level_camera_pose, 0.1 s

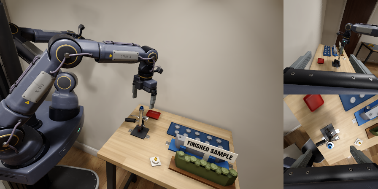R 39 390 652, 0 100 0, 68 0 -73, 110. L -246 228 955, 89 13 -44, -43 -12 -90, 110. Base. Camera 606, 4 48 88, 100 -9 0
R510597413500600500568500427110 L438557489589513456457488410110 B500500500

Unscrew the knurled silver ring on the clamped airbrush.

R510599413500600500566500425070
